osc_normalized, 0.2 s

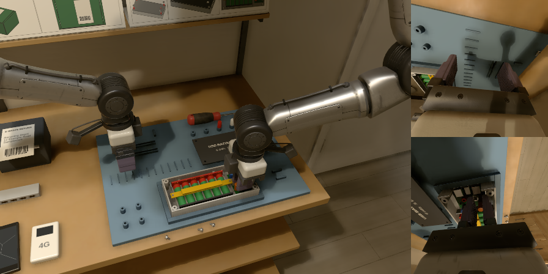R -52 -59 49, 0 0 -100, -100 -1 0, 15. L 89 199 80, 0 0 -100, 100 0 0, 82. Base. Camera -503 213 688, 67 -25 -69, -31 -95 4

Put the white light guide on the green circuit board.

[0.000, 0.000, 0.031, 0.000, 0.000, 0.000, 0.68, 0.000, 0.000, 0.000, 0.000, 0.000, 0.000, -0.75, 0.000, 0.000, 0.000]
